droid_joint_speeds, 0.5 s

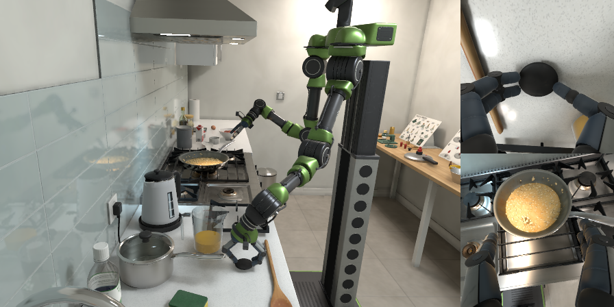R joints 27 -7 125 52 -94 68, 514 -304 235, 66 -6 -75, -9 -100 0, 126, tips 0 -75 146, 12 74 147, -12 74 147. L joints 50 28 52 35 -61 113, 493 631 13, -4 1 -100, 99 -10 -4, 46, tips 0 32 129, 12 -32 131, -12 -31 131. Torso joints 816. Base. Camera 579 1575 685, -3 -96 -29, -100 2 3

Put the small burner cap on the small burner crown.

[0.00, 0.00, 0.00, 0.00, 0.00, 0.00, 0.00, 0.000, 0.000, 0.000, 0.000, 0.000, 0.000, 0.000, 0.000, 0.000, -0.01, -0.08, 0.34, -0.07, -0.21, 0.16, 0.75, 0.000, 0.000, 0.000, 0.000, 0.000, 0.000, 0.000, 0.000, 0.000, 0.000, 0.000, 0.000, 0.000]
